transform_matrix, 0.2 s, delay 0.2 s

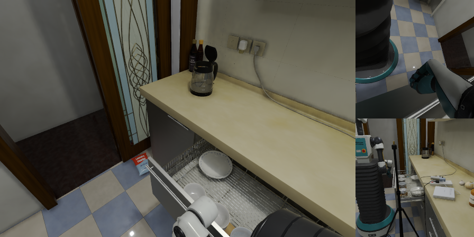R 211 -235 738, -23 -29 -93, 61 70 -37, 0, tips 15 42 124, 21 51 126, 4 50 125, -13 51 121, -28 53 110. Base. Head -38 37. Camera 68 -56 1488, 62 -49 -62, -61 -79 1
matrix: -0.758 0.609 -0.234 0.211 0.653 0.701 -0.287 -0.235 -0.010 -0.370 -0.929 0.738; gripper: 0.000; thumb: 0.015 0.042 0.124; index: 0.021 0.051 0.126; middle: 0.004 0.050 0.125; ring: -0.013 0.051 0.121; little: -0.028 0.053 0.110
base: 0.000 0.000 0.000
head: -0.661 0.644

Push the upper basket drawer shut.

matrix: -0.812 0.508 -0.288 0.175 0.584 0.706 -0.401 -0.256 0.000 -0.494 -0.870 0.730; thumb: 0.015 0.045 0.123; index: 0.021 0.048 0.125; middle: 0.004 0.050 0.124; little: -0.028 0.053 0.109
